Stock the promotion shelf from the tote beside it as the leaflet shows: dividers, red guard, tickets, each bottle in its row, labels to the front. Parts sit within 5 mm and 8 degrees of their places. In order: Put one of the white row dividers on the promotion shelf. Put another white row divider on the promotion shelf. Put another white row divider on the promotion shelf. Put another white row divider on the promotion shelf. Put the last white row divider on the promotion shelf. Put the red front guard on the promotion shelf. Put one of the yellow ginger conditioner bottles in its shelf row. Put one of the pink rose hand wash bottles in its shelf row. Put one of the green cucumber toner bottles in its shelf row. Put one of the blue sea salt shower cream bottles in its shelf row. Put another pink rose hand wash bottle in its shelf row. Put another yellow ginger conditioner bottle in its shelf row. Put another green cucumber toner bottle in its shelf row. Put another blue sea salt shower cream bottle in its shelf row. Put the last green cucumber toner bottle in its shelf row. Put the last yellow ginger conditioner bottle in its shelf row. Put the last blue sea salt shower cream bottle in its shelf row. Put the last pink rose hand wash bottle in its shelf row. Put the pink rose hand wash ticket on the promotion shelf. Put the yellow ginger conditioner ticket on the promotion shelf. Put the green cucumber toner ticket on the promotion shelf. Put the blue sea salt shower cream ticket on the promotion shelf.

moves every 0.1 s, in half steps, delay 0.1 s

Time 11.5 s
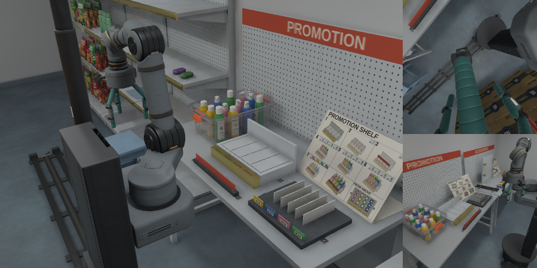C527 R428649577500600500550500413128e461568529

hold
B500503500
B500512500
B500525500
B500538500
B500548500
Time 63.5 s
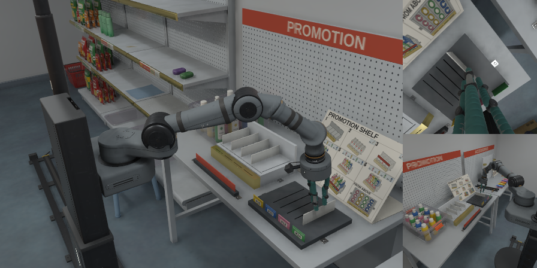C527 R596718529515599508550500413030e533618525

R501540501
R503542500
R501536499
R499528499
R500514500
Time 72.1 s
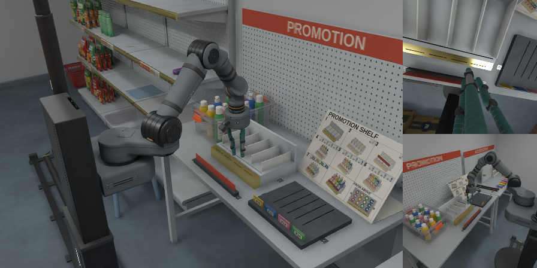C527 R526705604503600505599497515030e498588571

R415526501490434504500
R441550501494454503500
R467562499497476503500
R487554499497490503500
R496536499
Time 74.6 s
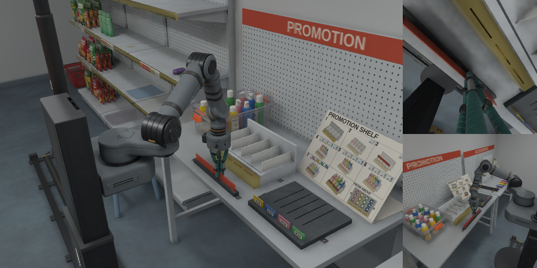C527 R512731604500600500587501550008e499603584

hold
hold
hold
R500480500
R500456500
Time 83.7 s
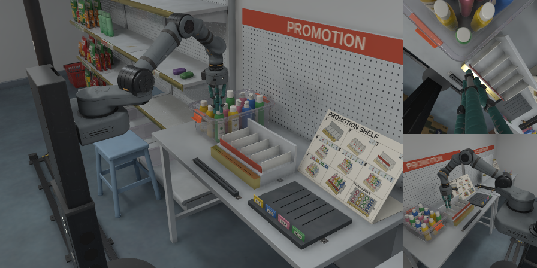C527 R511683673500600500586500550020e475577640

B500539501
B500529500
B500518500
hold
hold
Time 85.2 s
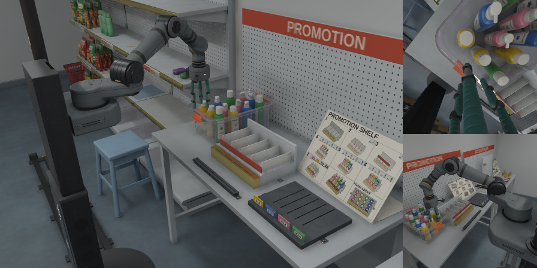C527 R494690703500600500587501549066e464584664

hold
hold
hold
R497520503
R494542506
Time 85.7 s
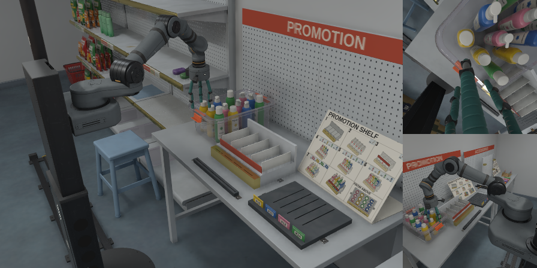C527 R494690703500600500587500549081e465585664

R494552506
R496552501501500499500
R493538496
R487522490
R480508486
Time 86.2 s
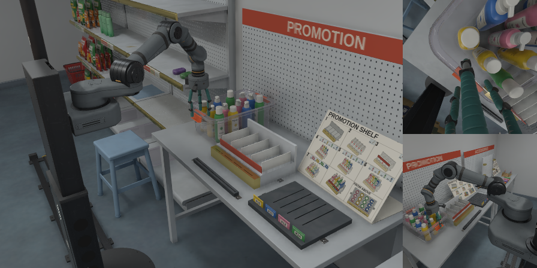C527 R492702703500600500587500549081e465591667

R472502483
R456502474
R442502465
R439502463
R442502465
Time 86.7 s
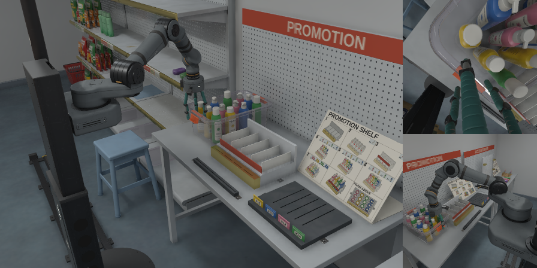C527 R485703699502600502587497549081e461585664

R446502467
R446502467
R444500465
R443500464
R446502464
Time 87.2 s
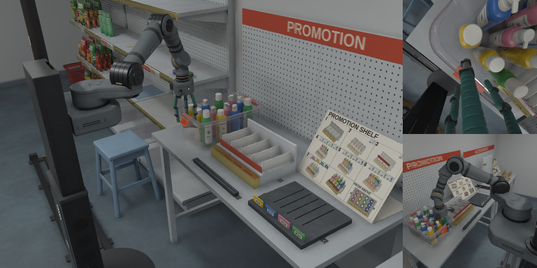C527 R473703692502600502587497550081e455580661

R447502465e477492489
R449502467
R450502468
R460502472
R470500479
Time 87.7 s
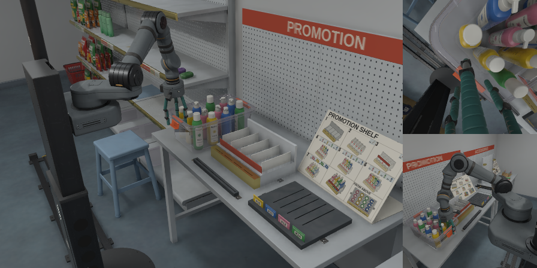C527 R462703686502600502587497550081e449577658

R481500485
R489494489
R491476492
R494454494
R497432497
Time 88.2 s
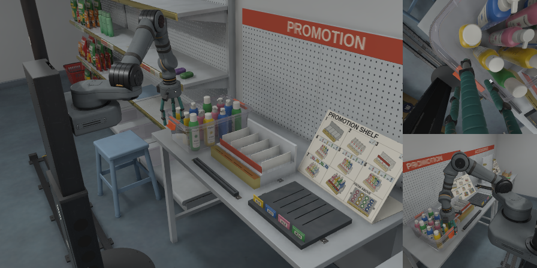C527 R460700684501600501587499549081e448573656

R499420499
R501434501
R501456501
R500476500
hold
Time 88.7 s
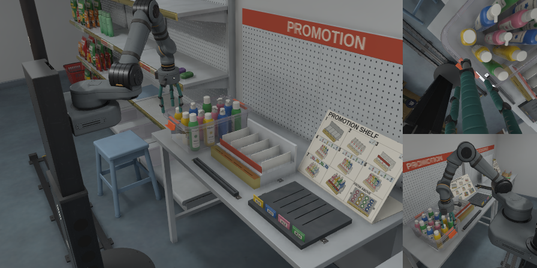C527 R459684684500600501587499549081e445564649

hold
hold
hold
R517498503
R538498504501496501493
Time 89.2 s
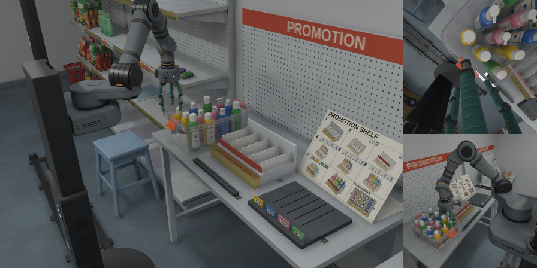C527 R460683684500600500587500549081e446564649

R559496505509488503500
R576494505516482504475
R589492506520478505500
R596492507523474505500
R599494507524472504500
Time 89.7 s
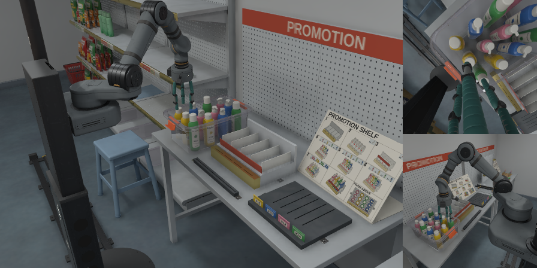C527 R479682685495599512579496561055e459568642

R598496509524472501500
R588504507521476501500
R572514506514484500500
R544524504508492500500
R518526504
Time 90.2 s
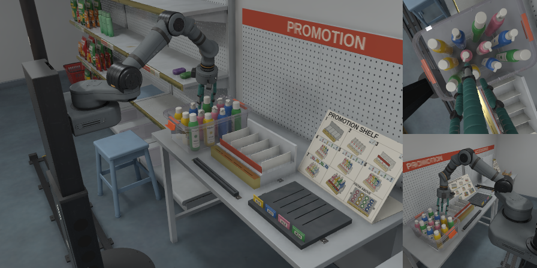C527 R502683687489596527565487575055e474579637

R506518500
R500506500500500497500
R500500500
hold
R500502500
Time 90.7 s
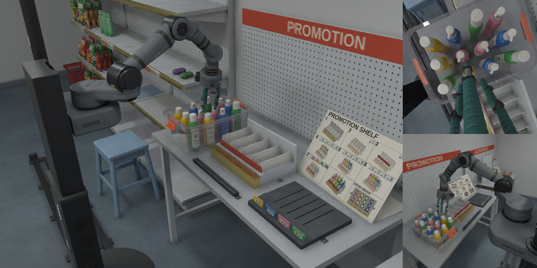C527 R503686687489596528564486575055e474580638

R497512500
R496526499500500500497
R496538499
R499542499500500500496
R500536500
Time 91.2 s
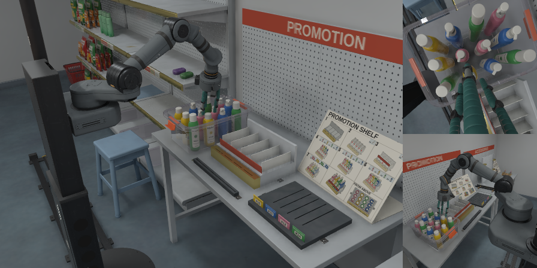C527 R502694687489596527564486575051e476585639

R500526500
R500514500
hold
hold
R500500500500500500460
R500502500500500500460
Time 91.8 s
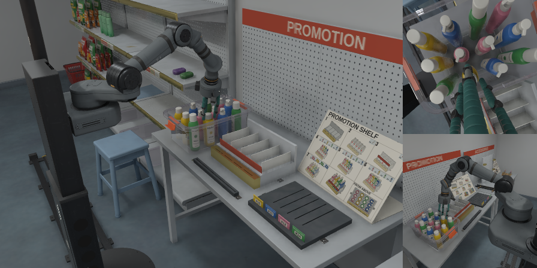C527 R502697687489595528564486575051e477587640

R500502500500500500460
R500502500500500500460
R500500500500500500462
hold
hold
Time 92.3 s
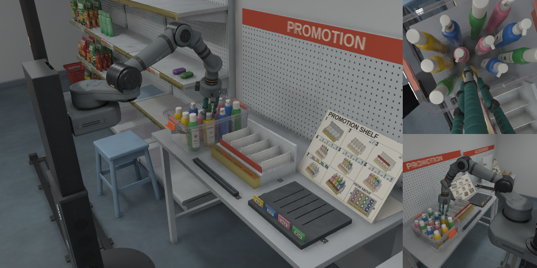C527 R502698687489595528564486575037e477587640

hold
R500480500
R500456500
R500428500
R500406500500504500500
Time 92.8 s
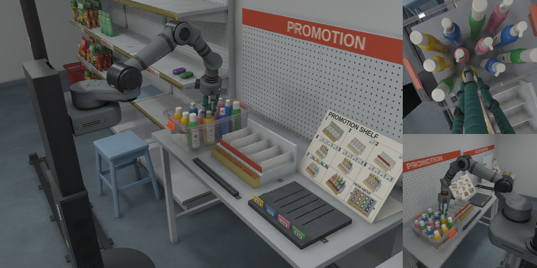C527 R502689687489596527564486575036e475581638

R501394499500514500500
R501390499501526501500
R507388496501540501500
R518394490500552500500
R546422473500558500500
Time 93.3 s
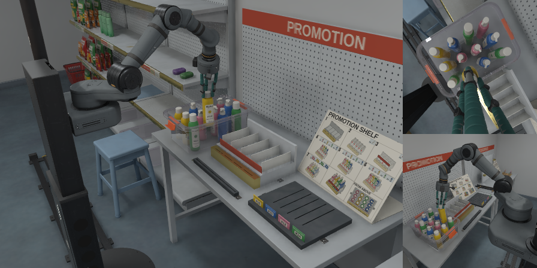C527 R503663686496595530580485558036e465564631

R574454452501562501500
R593482440501562501500
R598496437500564500500e525512474
R593510440500562500500
R591518441500562497500
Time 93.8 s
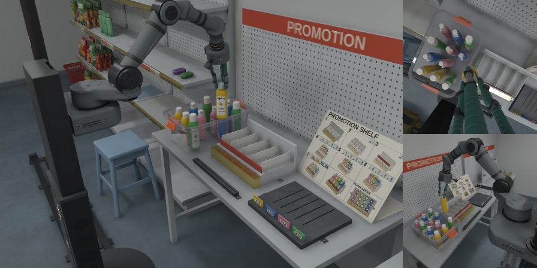C527 R525656672512596527599487504036e470564624

R591528441500562497500
R590536442499560499500
R593540448500556497500
R593542459500548497500
R580548478500534497500
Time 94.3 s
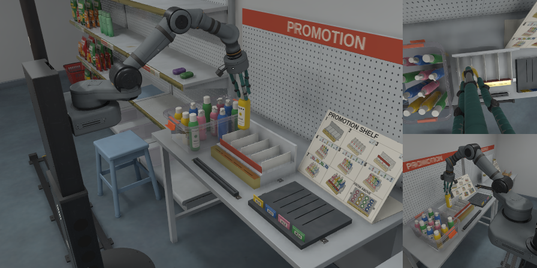C527 R549665657524596516586486451036e482575625

R562552494500520497500
R535548501500508497500
R511536500
R499518501
hold
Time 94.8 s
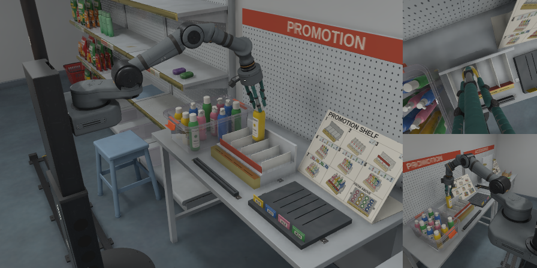C527 R560677655527596513579486440036e488586627

R499498501
R499498501500500500500
R500498500
R500500500
R501508499501502499500
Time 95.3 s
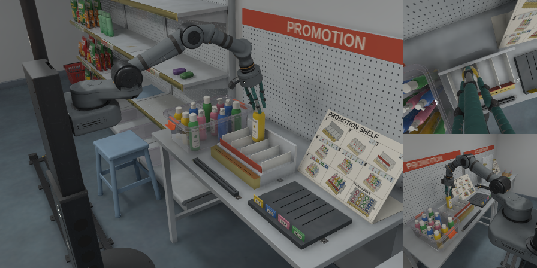C527 R560678655527595513579486440036e488586627

R501518499500504497500
R503524497
R503524500
R503520500
R501514501
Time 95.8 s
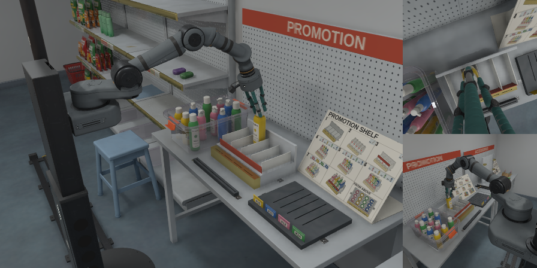C527 R561684655528595512578485439036e490590628

R500506500
hold
hold
hold
R500504500500500500515
hold
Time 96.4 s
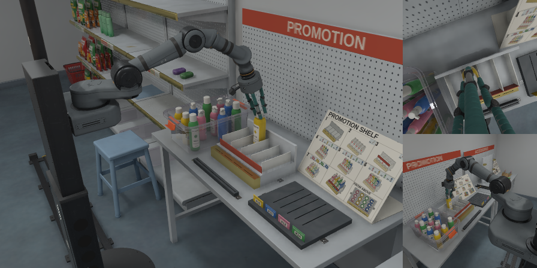C527 R561685655529595512578484439036e490590628

hold
R500502500
hold
hold
R500490500
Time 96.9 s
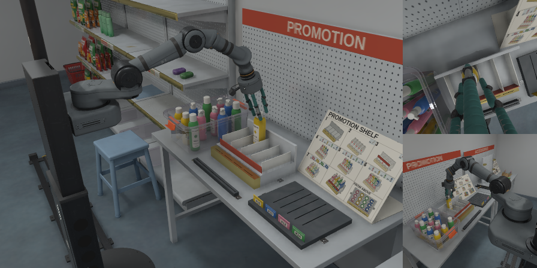C527 R561685655529595512578484439051e490590628

R499474501
R483464512
R459466530
R438482549494494500500
R424500557487486502500
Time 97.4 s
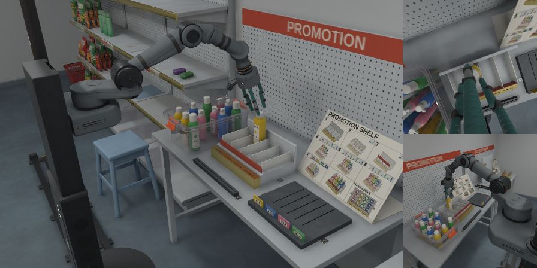C527 R556678659529595512578484439051e484581631

R419514563479480502500
R417516562476476502500
R417516562473474502500
R417516559472472503500
R417516559472472506500
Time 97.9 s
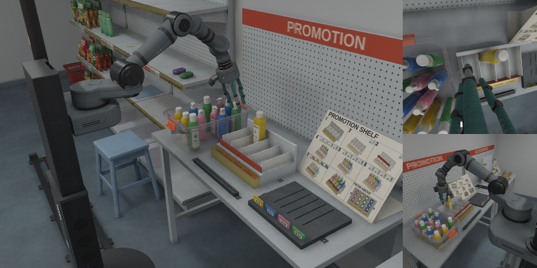C527 R534681676527596499589475462051e474578649

R417516559472472506500e461518574
R419516560472472506500
R417516559473472507500
R417516559475472509500
R419516560475474509500
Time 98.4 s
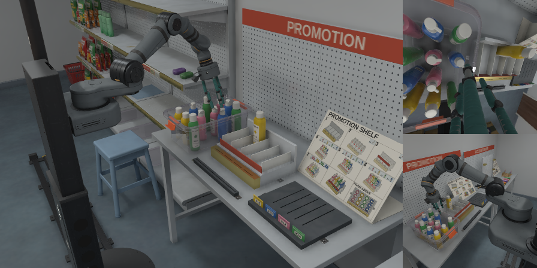C527 R511685692524595481596475493051e462583670

R421514557477478509500
R430512552485484507500
R443510542493490504500
R461508529496496501500
R478506517
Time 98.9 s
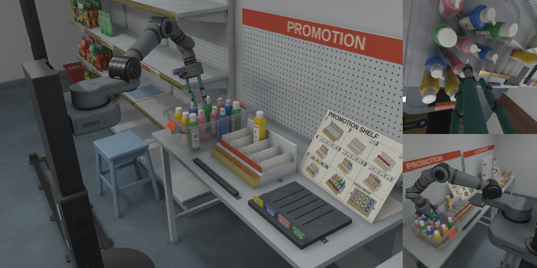C527 R493689706522593470597481512051e452589685

hold
R499500501
hold
hold
R501514493500500500497
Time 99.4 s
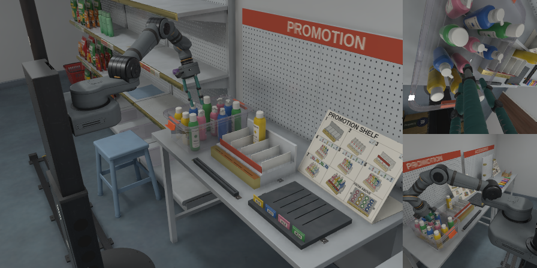C527 R491689707522593470597481512051e451589685

R504528487500500500496
R507536484
R508538486
R508534489
R506526491
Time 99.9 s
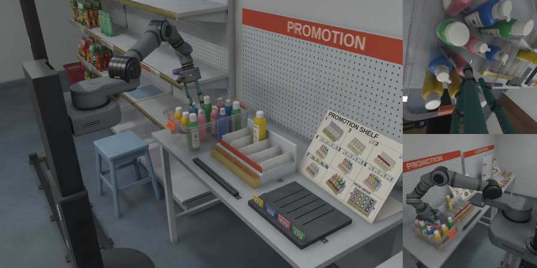C527 R492697704522593469597481512047e454594685

R504514496
R501506499500500500497
R500500500
hold
hold
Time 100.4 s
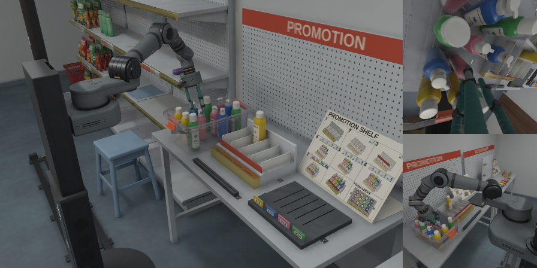C527 R493700703522593470597481512044e454595685

hold
R500500500500500500460
R500502500500500500460
R500502500500500500460
hold
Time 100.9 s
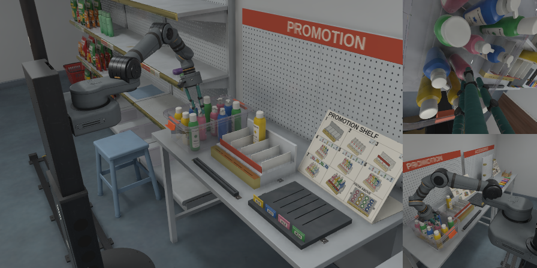C527 R493700703522593470597481512032e454595685

hold
hold
hold
R501480499
R504456499
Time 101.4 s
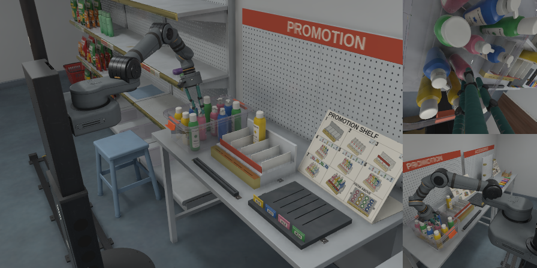C527 R493699703522593469597481512031e454594685

R510428496
R515408490500496500500
R525396486500480500500
R531394480499466499500
R532394478499456499500
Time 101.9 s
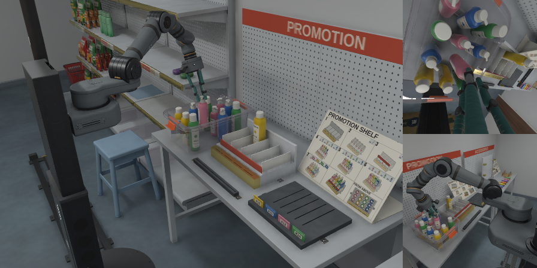C527 R499672699527593475593481530031e453577676

R535396478499450499500
R545402474499446499500
R555416470500448500500
R573446460499452501500
R590478448499458499500
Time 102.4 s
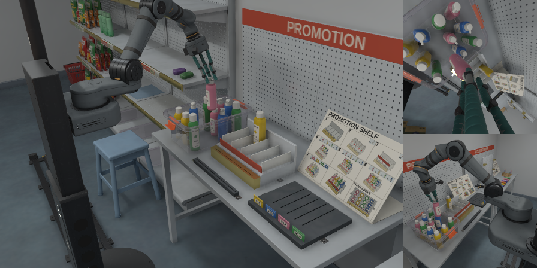C527 R512652692535593488572481567031e453562657

R598502445499474499500
R597514447500488500500
R591528449
R586544452
R579560454
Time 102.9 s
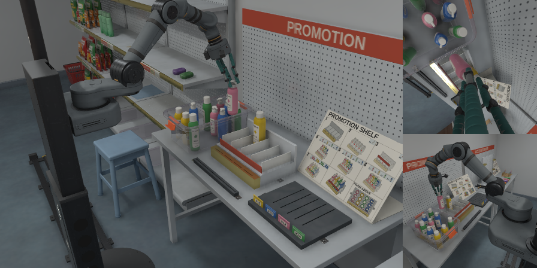C527 R539659676536593493563482576031e468568648

R570572460
R555578470
R535574481
R517560491
R506542497e513528498
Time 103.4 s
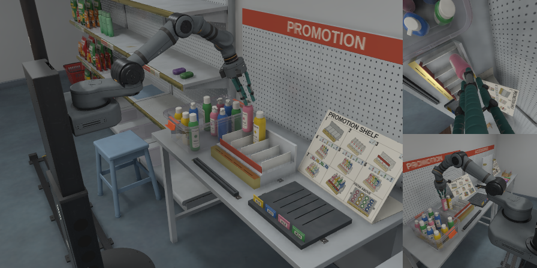C527 R551678669536593493563481576031e479582647

R500520500
R497506500
hold
hold
hold
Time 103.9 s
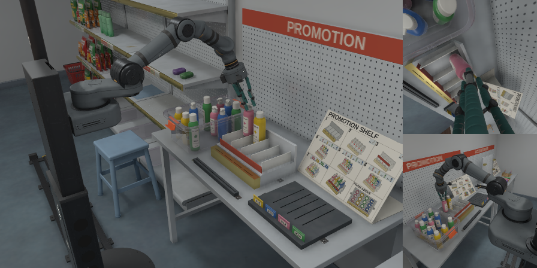C527 R550680670536593493563481576031e480584647

hold
R501508504500504500500
R504520507
R506526508499504499500
R507526507
R504520504500500500500
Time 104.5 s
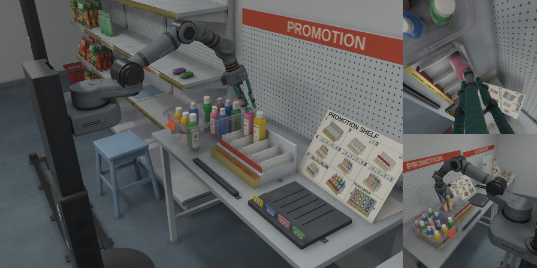C527 R551685671536593491565482574031e481589649

R500516500
R500508500
hold
hold
hold
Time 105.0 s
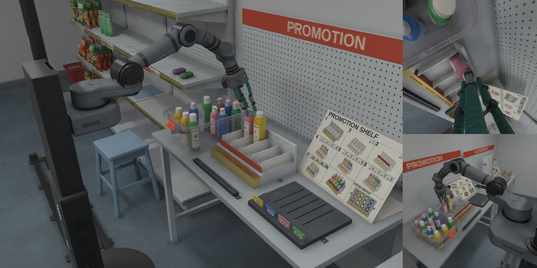C527 R552687671536593491565482574031e482590650

R501500501500500500500
hold
hold
hold
hold
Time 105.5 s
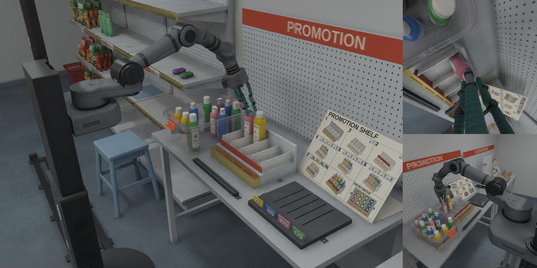C527 R552687671536593491565482574031e482590650

R500502500500500500515
hold
hold
hold
R499496499
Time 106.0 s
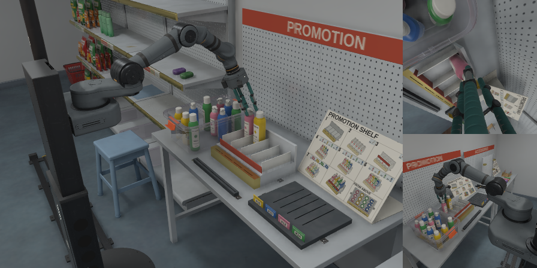C527 R552687671536593491565482574046e482590650

R497482500
R492468506501502501500
R476464527501506501500
R458470549504512499505
R447484566511532497500
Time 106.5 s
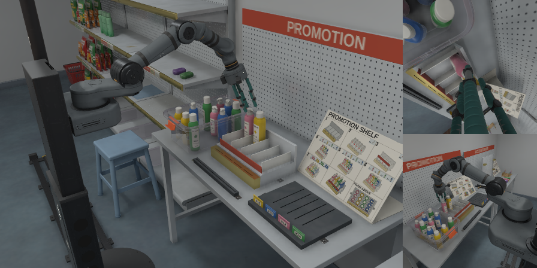C527 R547680677536593491568480571047e478585652

R443498567521554496507
R448504561524564495500
R453504554525566494503
R455504554527568495500
R454504553527566495500
